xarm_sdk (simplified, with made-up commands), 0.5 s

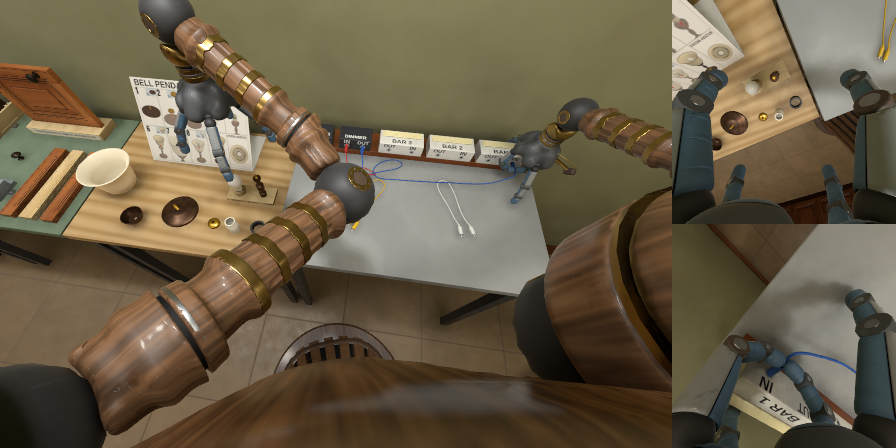R 601 -749 39, 16 -6 -99, 33 95 0, 1, tips 0 -10 163, 116 0 177, 2 10 163, -121 -1 174. L 657 165 287, 0 0 -100, 0 -100 0, 195, tips 0 110 179, 110 0 179, 0 -110 179, -110 0 179. Base. Camera 99 -17 797, 47 -8 -88, -18 -98 0
right.set_servo_cartesian([601.2, -749.2, 39.4, -179.9, 9.6, 160.9])
right.set_gripper_position(5)
right.move_thumb(0.0, -10.4, 163.3)
right.move_index(115.8, 0.1, 176.9)
right.move_middle(2.1, 10.3, 163.1)
right.move_ring(-120.7, -0.5, 174.4)
left.set_servo_cartesian([657.1, 165.3, 286.7, -179.9, 0.1, 0.0])
left.set_gripper_position(850)
left.move_thumb(0.0, 109.8, 178.8)
left.move_index(109.7, 0.0, 178.8)
left.move_middle(0.0, -109.7, 178.8)
left.move_ring(-109.8, 0.0, 178.8)
base.move(0.0, 0.0, 0.0)

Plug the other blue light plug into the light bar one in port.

right.set_servo_cartesian([597.3, -746.1, 39.9, -179.9, 9.4, 161.3])
right.set_gripper_position(0)
right.move_thumb(0.0, -5.3, 160.3)
right.move_index(115.3, 0.1, 177.1)
right.move_middle(0.5, 3.9, 158.5)
right.move_ring(-116.3, 0.1, 176.6)
left.set_servo_cartesian([657.1, 165.5, 286.8, -179.9, 0.1, 0.0])
base.move(0.4, -0.2, 0.0)
